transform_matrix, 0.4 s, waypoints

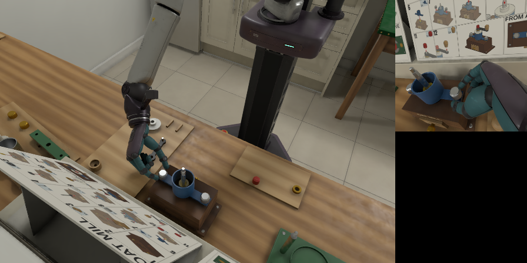R 691 -51 104, 3 78 -63, 100 -4 0, 16, tips 15 25 125, 15 68 126, 6 44 74, -10 40 66, -21 39 59. Base. Camera 1005 241 730, -58 -33 -74, -52 85 3
matrix: 0.030 0.999 0.032 0.691 0.627 -0.043 0.778 -0.051 0.778 -0.004 -0.628 0.104; gripper: 0.016; thumb: 0.015 0.025 0.125; index: 0.015 0.068 0.126; middle: 0.006 0.044 0.074; ring: -0.010 0.040 0.066; little: -0.021 0.039 0.059
base: 0.000 0.000 0.000

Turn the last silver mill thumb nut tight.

matrix: -0.072 0.990 -0.123 0.695 0.496 0.142 0.857 -0.043 0.865 0.001 -0.501 0.102; gripper: 0.000; thumb: 0.015 0.031 0.125; index: 0.015 0.062 0.126
